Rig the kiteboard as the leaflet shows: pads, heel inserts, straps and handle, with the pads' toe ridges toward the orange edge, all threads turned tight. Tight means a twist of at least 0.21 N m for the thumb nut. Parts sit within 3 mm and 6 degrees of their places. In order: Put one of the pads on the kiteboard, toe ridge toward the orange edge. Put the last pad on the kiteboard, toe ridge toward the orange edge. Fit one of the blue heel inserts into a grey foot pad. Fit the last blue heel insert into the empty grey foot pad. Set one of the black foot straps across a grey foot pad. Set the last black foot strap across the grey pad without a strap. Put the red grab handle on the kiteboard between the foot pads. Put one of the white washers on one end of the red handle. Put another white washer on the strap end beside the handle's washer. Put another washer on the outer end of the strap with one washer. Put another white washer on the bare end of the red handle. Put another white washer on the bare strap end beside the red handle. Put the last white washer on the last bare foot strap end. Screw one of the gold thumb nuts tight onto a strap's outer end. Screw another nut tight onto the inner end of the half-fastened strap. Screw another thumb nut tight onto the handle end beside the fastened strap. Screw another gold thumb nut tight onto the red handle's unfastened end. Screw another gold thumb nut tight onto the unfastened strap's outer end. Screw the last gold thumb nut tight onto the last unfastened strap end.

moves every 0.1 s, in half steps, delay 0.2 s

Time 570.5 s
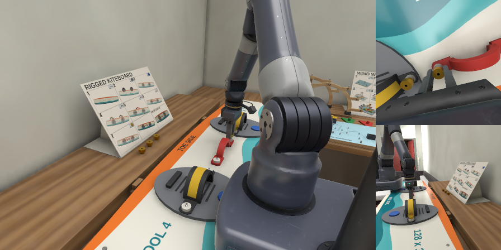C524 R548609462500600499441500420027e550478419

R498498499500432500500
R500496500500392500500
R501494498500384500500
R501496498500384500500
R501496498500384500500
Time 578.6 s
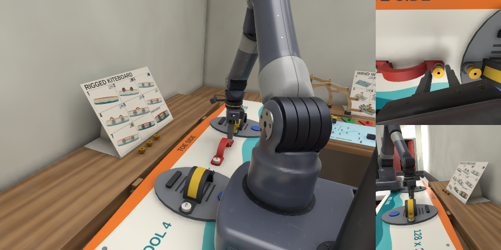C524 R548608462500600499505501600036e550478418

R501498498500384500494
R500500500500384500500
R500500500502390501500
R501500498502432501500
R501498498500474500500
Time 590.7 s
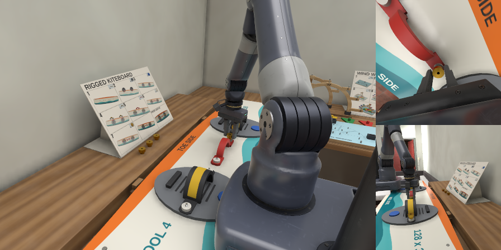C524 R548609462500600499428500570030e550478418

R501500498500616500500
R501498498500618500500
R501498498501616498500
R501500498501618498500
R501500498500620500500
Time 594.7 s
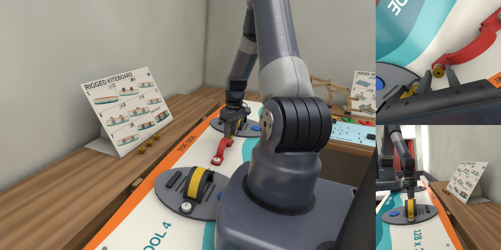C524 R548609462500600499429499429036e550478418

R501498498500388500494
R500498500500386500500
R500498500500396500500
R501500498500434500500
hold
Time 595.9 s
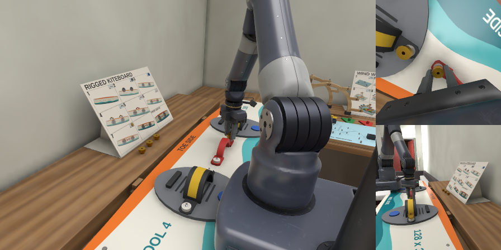C524 R548609462500600499545499411030e550478418

R501500498500566500500
R501500498500566500500
R500500500500474500500
hold
hold
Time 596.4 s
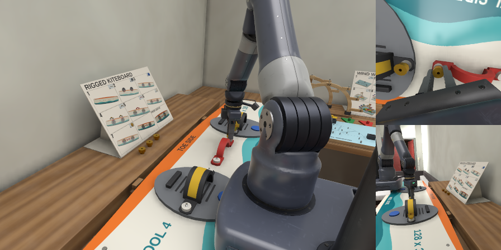C524 R548609462500600499494499400025e550478418

hold
hold
R500500500500510500500
R500502500500520500500
R500502500500518500500
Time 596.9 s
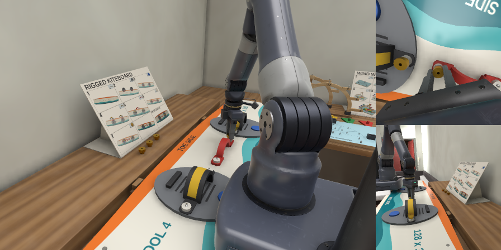C524 R548609462500600499513499401025e550478418

R500502500500510500500
hold
hold
R500500500500500500500
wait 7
R500500500500500500513
hold
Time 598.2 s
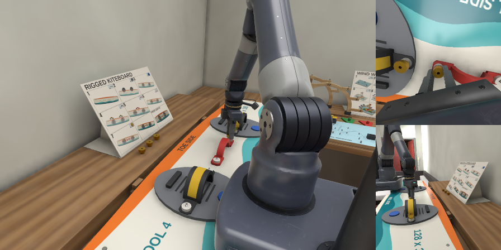C524 R548609462500600499506499400025e550478419

hold
hold
hold
hold
R492480498500496500500
R479462501500486500500
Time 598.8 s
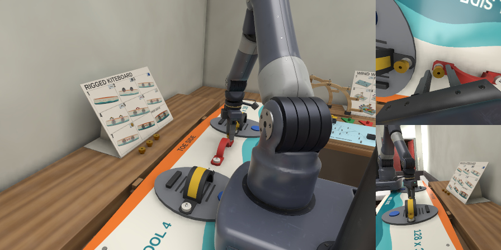C524 R548609462500600499506499400038e550478419

R451460504502464501500
R424468507500444500505
R413480510500434500500
R413492510500432500500
R417498510500432500500
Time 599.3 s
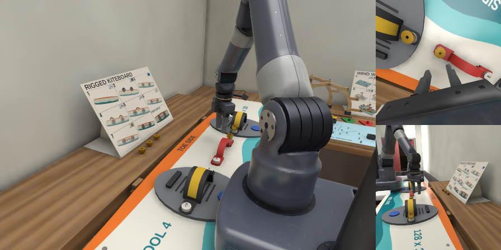C524 R535601464500600499537499407043e545475414

R419500510500430500500
R419502508499430502500
R421504509499430502500
R421506509500430500500
R424508507500432500500
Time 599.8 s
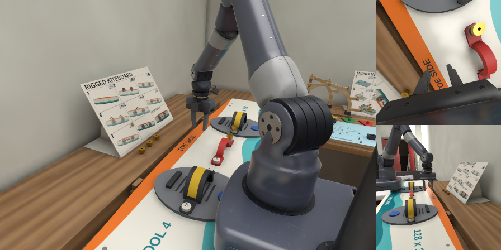C524 R513601466500600499586499449043e533478414

R421508509499430502500
R421508509499430502500
R415510509501430502500
R417512510502434501500
R419514510500438500500
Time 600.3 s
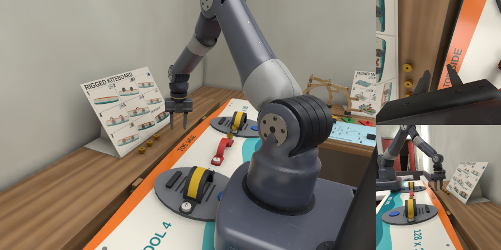C524 R491603468500600499599500513043e521484416

R424514507500444500500
R441512505499460502500
R460510504499478502500
R479508501500490500500
R492506500
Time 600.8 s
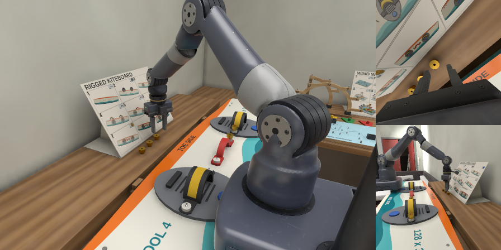C524 R471607470500600499581500558043e510494418

hold
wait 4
R502498499
hold
R502498499
hold
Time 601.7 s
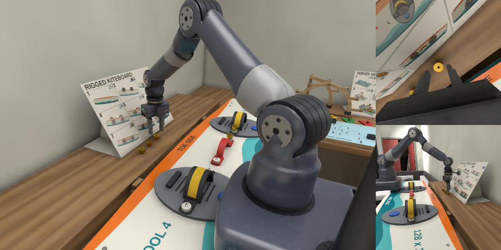C524 R469609471501600499580500560043e508496418

R502498499
R502500499
R502510501
R501520502501500502500
R499526502
R500524500500500500500
R501522498
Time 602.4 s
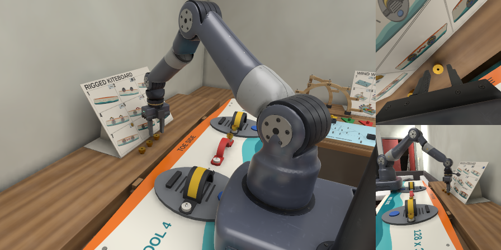C524 R470612471500600500580500560043e508497419

R502518499
hold
R502502501
R500498500500500500460
R501498498500500500460
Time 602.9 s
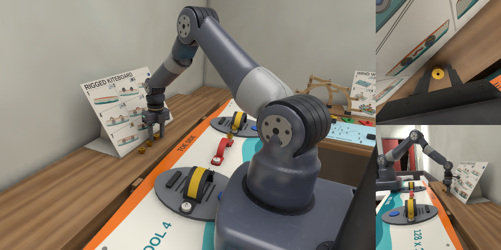C524 R469616471500600500580500560043e506501421

R501498498500500500460
R502498499500500500467
hold
hold
hold
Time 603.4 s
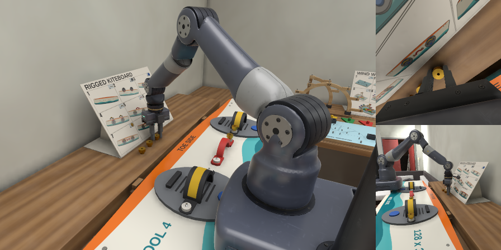C524 R469616471500600499580500560026e506501421

hold
R508482492502494501500
R519466482502484501500
R540462465500464500500
R557468449498446499500
R563474442498436499500
R563480442500432500500
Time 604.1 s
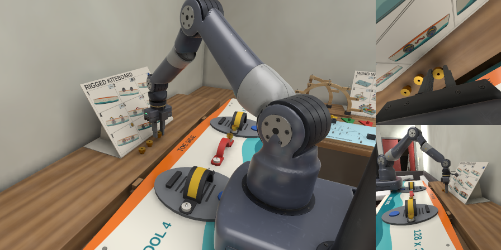C524 R474611467500600500571500571026e509494418

R560486445500432500500
R559486447500432500500
R559488447500430500500
R559488447498430499500
R557490449499434498500
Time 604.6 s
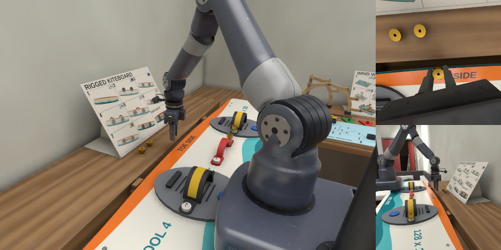C524 R492606451499600500509500600026e520478409

R557492447501432498500
R557492449500432500500
R559492449500432500500
R562494444500430500500
R562496444500434500500
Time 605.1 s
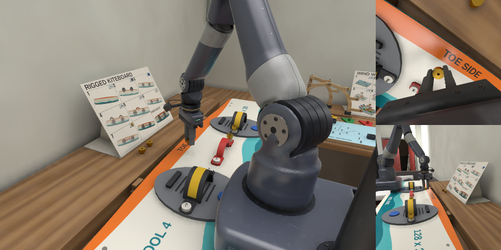C524 R508604437500600499447501585026e529470402

R562496444500438500500
R557498449501446498500
R543500460499462498500
R530502471498478499500
R516504486500490500500
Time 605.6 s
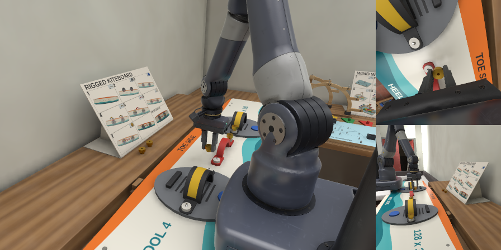C524 R523603424500600499412500547026e535465397

R508504494
hold
hold
R500500500
hold
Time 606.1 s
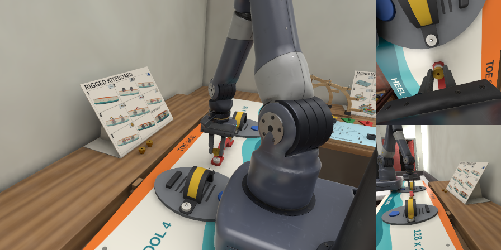C524 R527604420500600499407501538026e537465397

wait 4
R500500500
hold
hold
hold
R505504505
R508508510
R508512510
R505516505
R503516503
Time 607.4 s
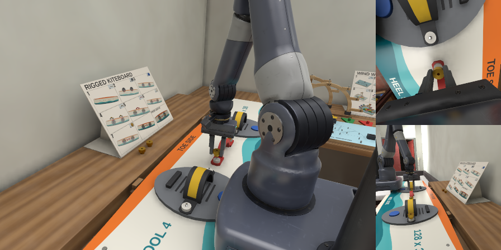C524 R528606422500600499407500537026e537466399

R502514501
hold
R500502500
hold
hold
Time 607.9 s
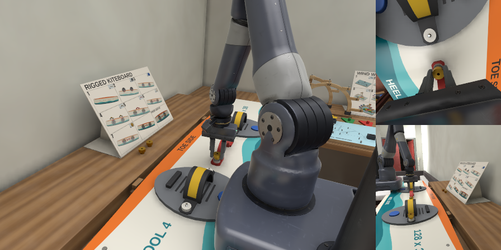C524 R529609422500600499407501538025e536468403

R500500500500548500500
R499500502500598500500
R499500502500618500500
R500500500500616500500
R500500500500614500500
R500500500500616500500
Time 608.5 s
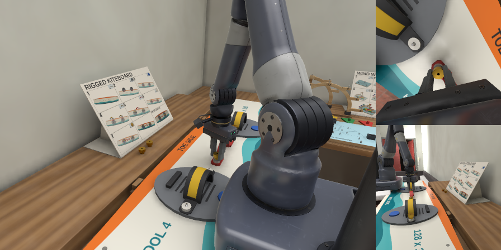C524 R529609422500600499443501582025e536468403

R502500501500616500500
R502500501500616500500
R502500501500616500500
R502500501500616500500
R502500501500618500500
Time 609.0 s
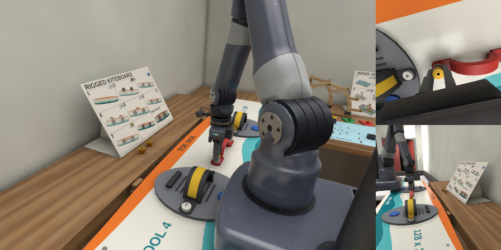C524 R529609422500600499555501583025e536468403

R502500501500618500500
R501500498500616500500
R501500498500618500500
R501500498500618500500
R501500498500618500500
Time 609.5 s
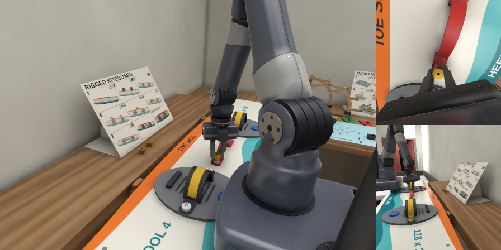C524 R529609422500600500600500500025e536468403

R501500498500616500500
R501500498500618500500
R501500498500616500500
R500500500500616500500
R500500500500618500500
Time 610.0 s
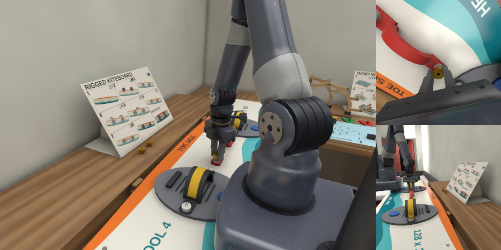C524 R529609422500600500536500407025e536468403

R500500500500616500500
R500500500500614500500
R500502500500602500511
R500500500500518500500
R500498500500432500500
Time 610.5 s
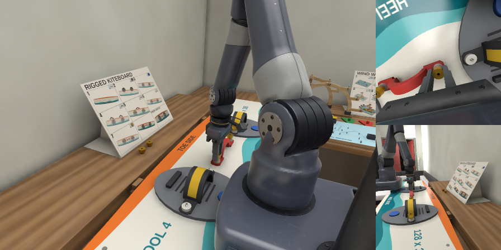C524 R529609422501600499441500419025e536468403

R500496500500390500500
R500496500500382500500
R500496500500380500500
R500496500500384500500
R500496500500384500500
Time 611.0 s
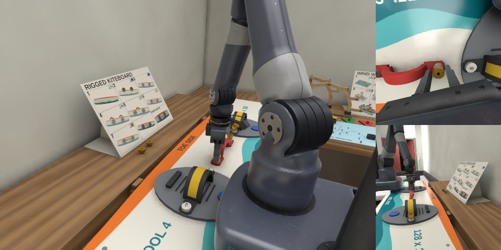C524 R529608422501600500499500400036e536468402

R502498499500384500500
R502498499500384500500
R500500500500382500500
R500500500500380500500
R500500500500382500500
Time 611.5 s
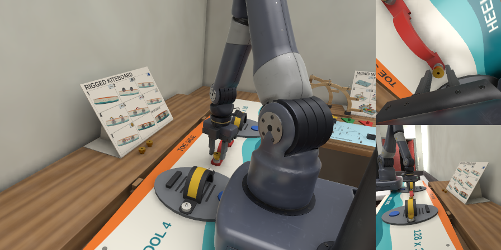C524 R529608422500600500582500443036e536467401

R500498500500382500500
R500500500500384500500
R501500498500384500500
R501500498501384498500
R500498500501382498500
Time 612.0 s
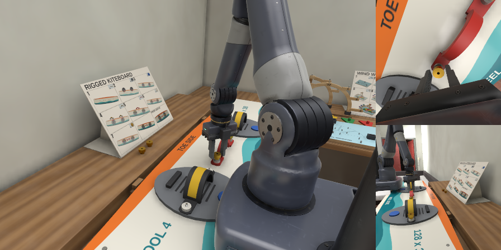C524 R529608422499600500587500549036e537467402

R500500500500382500500
R500500500500384500500
R501500498500382500500
R500498500500382500500
R502500501500382500500
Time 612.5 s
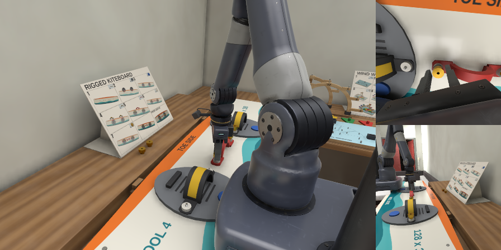C524 R529608422500600500497500600036e537468402

R502500501500382500500
R501500498500382500494
R501498498500382500500
R500498500500390500500
R500500500500432500500
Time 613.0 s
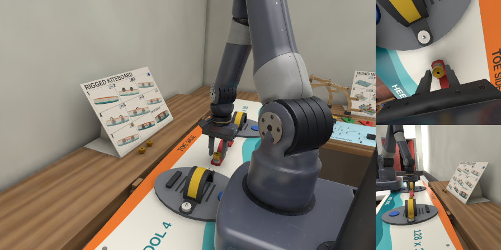C524 R529608422500600499405500532030e537468402

R500500500500476500500
hold
hold
R501500498500548500485
R501500498500598500500
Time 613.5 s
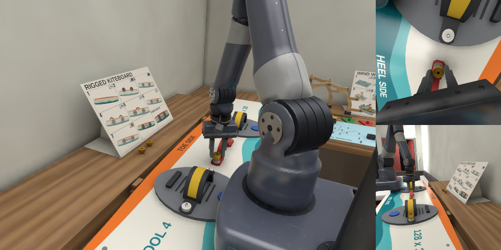C524 R529608422500600499400500491030e536468402

R500500500500618500500
R500500500500618500500
R500500500500618500500
R500500500500618500500
R500500500500618500500
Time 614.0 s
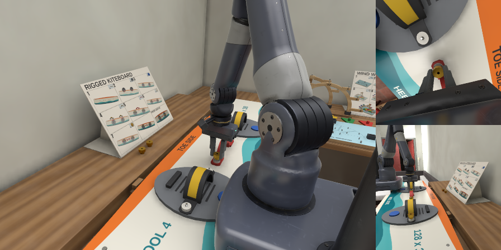C524 R529608422500600499424501564025e537468402

R500500500500616500500
R500500500500616500500
R500500500500616500500
R500500500500616500500
R500500500500618500500
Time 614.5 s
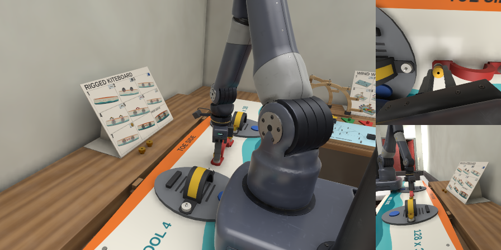C524 R529608422500600499524501597025e537468402

R500500500500618500500
R500500500500620500500
R500500500500616500500
R500500500500616500500
R500500500500616500500
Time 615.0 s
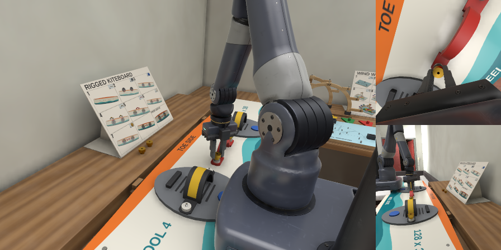C524 R529608422500600500599500512025e536468402

R500500500500618500500
R500500500500616500500
R500500500500618500500
R500500500500620500500
R500500500500620500500
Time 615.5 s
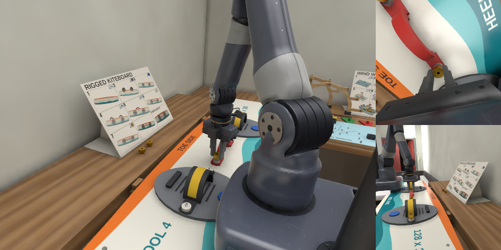C524 R529608422501600500566499424025e536468402

R500500500500618500500
R500500500500614500500
R500500500500616500500
R500500500500602500511
R500500500500522500500
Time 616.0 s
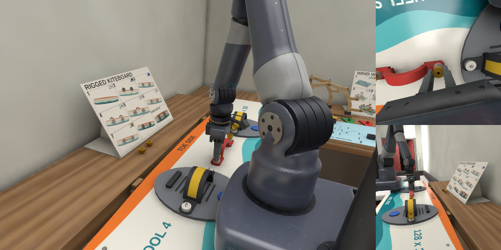C524 R529608422501600499462500408025e536468402

R500500500500432500500
R501500498500390500500
R501500498500384500500
R502500501499382502500
R502500501499382502500
